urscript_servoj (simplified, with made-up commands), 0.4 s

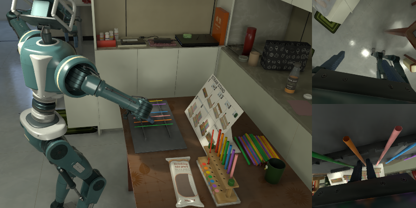R joints 55 36 -99 101 7 -86 -64, 490 -214 787, 65 -38 -65, 50 87 0, 14. L joints 1 103 9 110 106 -95 21, 353 440 1096, 0 0 -100, 0 -100 0, 110. Torso joints 423. Base. Camera -463 -1267 1766, 58 63 -52, 75 -66 4
right: servoj([0.9637, 0.6258, -1.7365, 1.7558, 0.1248, -1.4997, -1.1243])
right: rq_move(223)
left: servoj([0.0251, 1.7946, 0.1573, 1.9137, 1.8440, -1.6634, 0.3710])
left: rq_move(0)
set_torso([0.423])
set_base([0.000, 0.000, 0.0000])

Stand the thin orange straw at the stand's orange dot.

right: servoj([0.9627, 0.6248, -1.7371, 1.7536, 0.1234, -1.4979, -1.1233])
right: rq_move(253)
